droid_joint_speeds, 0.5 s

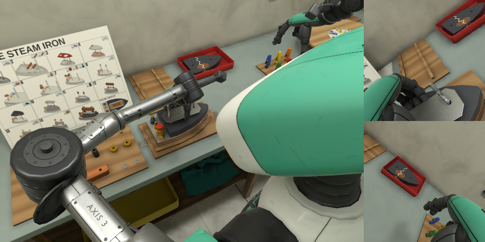R joints 99 112 -57 130 91 -80 32, 381 -419 242, 1 0 -100, 98 -20 1, 96, tips 15 -12 123, 24 106 124, 6 106 125, -10 40 66, -21 40 59. L joints 113 17 -101 104 61 -68 86, 509 -97 85, -1 -9 -100, -98 21 -1, 47, tips 15 -16 124, 21 -78 125, 4 -78 125, -13 -78 121, -28 -75 109. Torso joints 173. Base. Camera 73 240 655, 53 -40 -75, -63 -78 -2

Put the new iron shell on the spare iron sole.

[0.00, 0.00, 0.00, 0.00, 0.00, 0.00, 0.00, 0.00, 0.000, 0.000, 0.000, 0.000, 0.000, 0.000, 0.000, 0.000, 0.000, 0.000, 0.000, 0.000, 0.000, 0.000, 0.000, -0.01, -0.01, -0.01, -0.01, -0.01, 0.01, 0.00, 0.38, -0.001, 0.052, 0.006, 0.000, -0.035, 0.004, 0.000, -0.025, 0.002, -0.001, -0.021, 0.001, 0.000, -0.018, 0.000, 0.000, 0.000, 0.000, 0.000]
